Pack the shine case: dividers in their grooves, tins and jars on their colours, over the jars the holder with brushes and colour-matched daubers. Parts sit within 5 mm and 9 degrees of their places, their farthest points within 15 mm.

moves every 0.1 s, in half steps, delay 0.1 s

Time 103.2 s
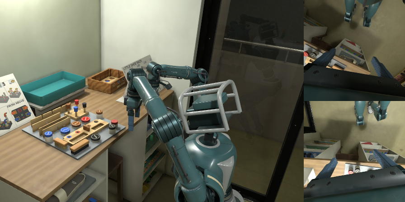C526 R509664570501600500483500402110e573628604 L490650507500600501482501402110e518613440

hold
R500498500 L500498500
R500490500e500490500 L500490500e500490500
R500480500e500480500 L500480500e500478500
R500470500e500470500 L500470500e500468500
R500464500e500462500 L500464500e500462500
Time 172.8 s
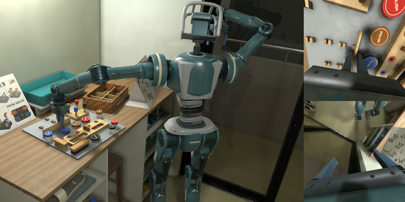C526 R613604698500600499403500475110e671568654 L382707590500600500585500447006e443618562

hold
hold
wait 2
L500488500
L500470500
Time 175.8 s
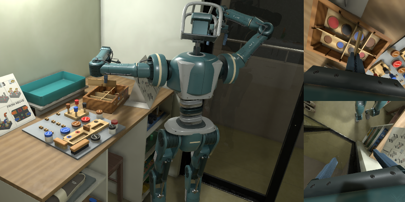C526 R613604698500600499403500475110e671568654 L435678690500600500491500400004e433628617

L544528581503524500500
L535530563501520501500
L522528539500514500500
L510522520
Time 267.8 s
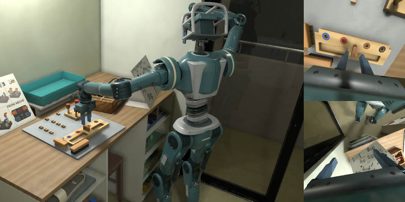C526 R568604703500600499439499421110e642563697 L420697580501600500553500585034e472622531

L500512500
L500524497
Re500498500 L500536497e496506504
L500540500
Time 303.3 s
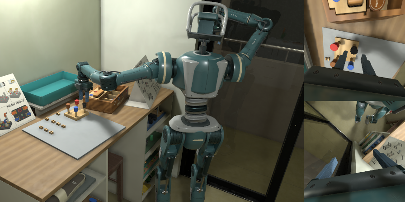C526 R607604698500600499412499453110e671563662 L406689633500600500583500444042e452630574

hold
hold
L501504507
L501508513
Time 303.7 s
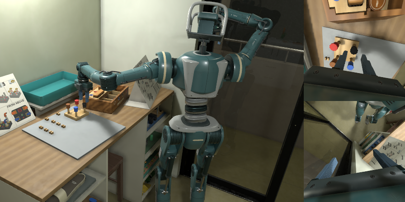C526 R607604698500600499412499453110e671563662 L406689633500600500583500445042e452630574

L500516508e497510508
L500524503e500508503
L500534500e500502500
L500538500500502500500e497504506
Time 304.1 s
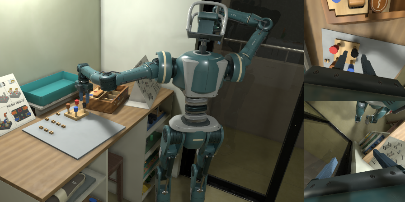C526 R606604698500600499412499453110e671563662 L406693635500600500583500445042e452631575

L500532500
L500522500
L501512499
L500504500
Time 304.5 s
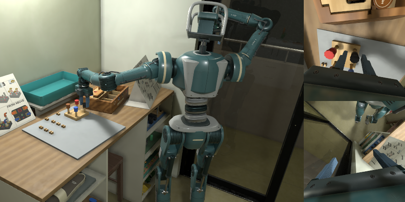C526 R606604698500600499412499453110e671563662 L406700635500600500583500444042e451632576

hold
L500500500500500500460
L500500500500500500460
L500500500500500500461
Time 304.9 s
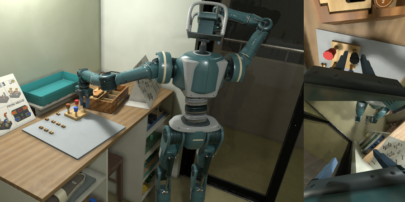C526 R607604698500600499412499453110e671563662 L406700635500600500583500444030e451632576

hold
hold
hold
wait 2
L500488500
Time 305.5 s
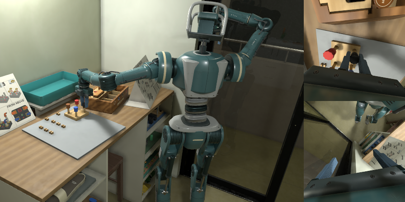C526 R607604698500600499412499453110e671563662 L406700635500600500583500444024e451632576

L500474500
L500458500
L500444503
L504428516500498500500e495498507
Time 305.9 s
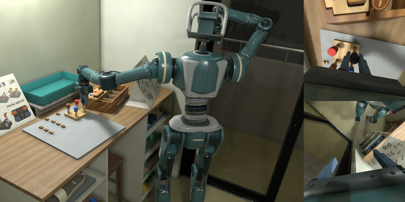C526 R607604698500600499412499453110e671563662 L406691635500600500583500444024e452630575

L507420531e489498518
L513428559499498501500
L517444582500496500500
L521458594500496500500
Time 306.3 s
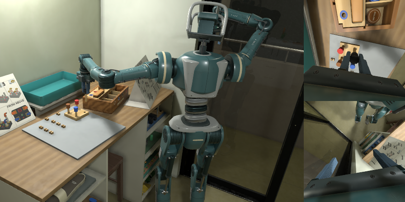C526 R607604698500600499412499453110e671563662 L409676646499600500584501446024e448628582

L521468600500496500500
L522476602500496500500
L522482604500496500500
L522486604500496500500
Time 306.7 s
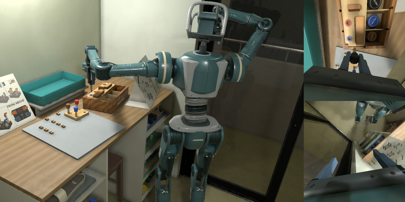C526 R607604698500600499412499453110e671563662 L413671668500600500585500448024e442623599

L522490604500496500500
L522494604503496500500
L522496604503496500500
L522500604501496501500e508476598
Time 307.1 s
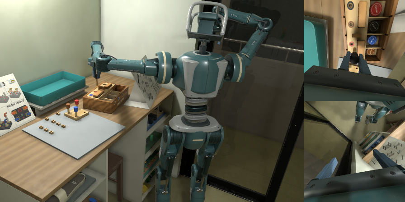C526 R606604698500600499412499453110e671563662 L418669690500600500587500451024e440619619

L522506604500496500500
L519508604501494501500
L519516599
L517522584501496501500
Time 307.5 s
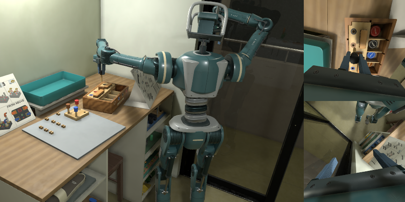C526 R607604698500600499412499453110e671563662 L423671713500600500589500454024e445616641

L514528566
L508526539
L503520519
L500512506
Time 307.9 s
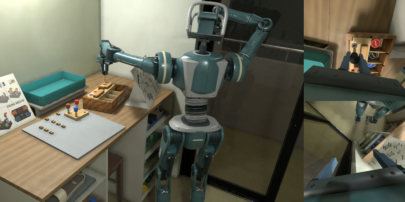C526 R607604698500600499412499453110e671563662 L425676722499600500589501455024e449618651

hold
L500500500
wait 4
L499498499
hold
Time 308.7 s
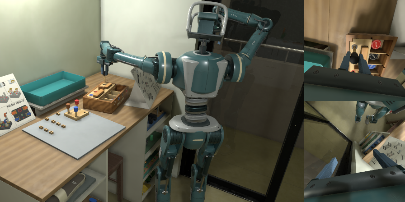C526 R607604698500600499412499453110e671563662 L425676722499600500589501455024e449618651

hold
hold
L501510499500500497500
L501518499
L500522500
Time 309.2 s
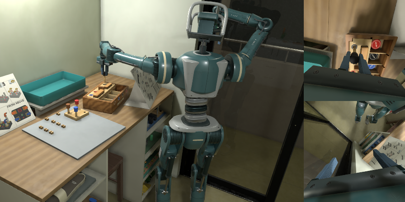C526 R607604698500600499412499453110e671563662 L425678722501600500589500455024e449619651

L499518501
L500516500
L500512500
L500514500
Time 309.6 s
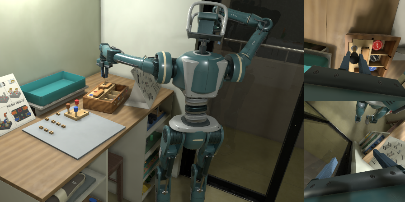C526 R607604698500600499412499453110e671563662 L425682722500600501589500455024e449620651

L500516500
hold
hold
hold
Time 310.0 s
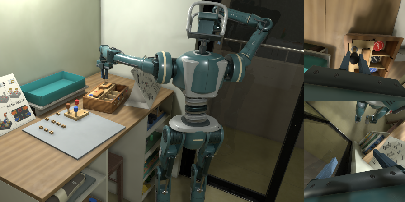C526 R607604698500600499412499453110e671563662 L425684722500600500589500455024e450621652

L500506500
L500512500
L500512500
L500508500500500500512
hold
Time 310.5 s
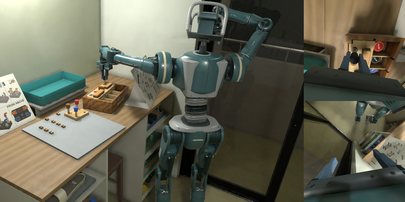C526 R607604698500600499412499453110e671563662 L425685722500600500589500455024e450622652

L500504500
hold
L500498500
L500486500
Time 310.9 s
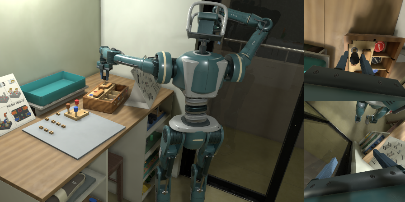C526 R606604698500600499412499453110e671563662 L425686722500600500589500455036e450622652

L499472499
L496456490
L490446477
L477456448
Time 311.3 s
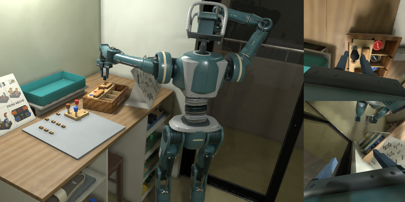C526 R607604698500600499412499453110e671563662 L424679721500600500589500455036e448619649

L464472422500498500506
L456486405
L455492400499498499500
L457498399
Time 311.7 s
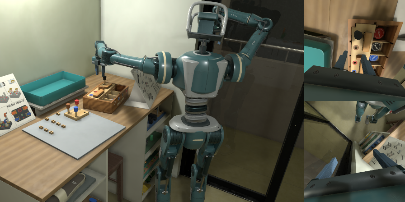C526 R606604698500600499412499453110e671563662 L416674704500600501590500456042e442618631

L456502402500498500500
L455504400
L454506399
L455510400499498501500
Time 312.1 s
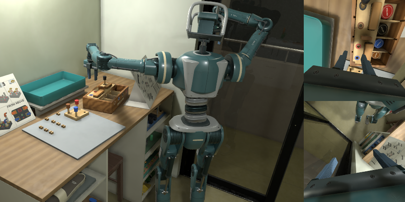C526 R607604698500600499412499453110e671563662 L407674682500600501590500457042e440621613

L455512400
L455514400
Re499500501 L455516400e511518441
L455518400
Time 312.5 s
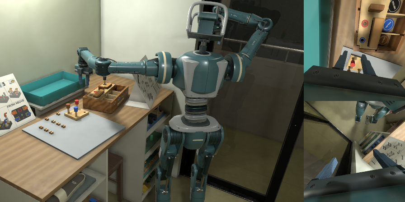C526 R607604698500600499412499453110e671563662 L397677661500600501591500458042e442623598

L456520405500498500500
L458524403
L459528407499498501500
L463532420
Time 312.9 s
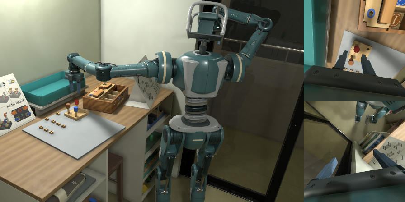C526 R607604698500600499412499453110e671563662 L388682640500600501591500458042e445625589

L472532439
L482530460e502508493
L491522481e501512499
L497512494e500508500
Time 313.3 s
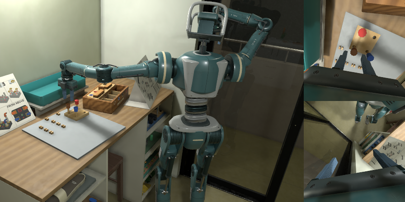C526 R607604698500600499412499453110e671563662 L383688629500600500591501459042e445627587

Le499500501
hold
hold
L499512501
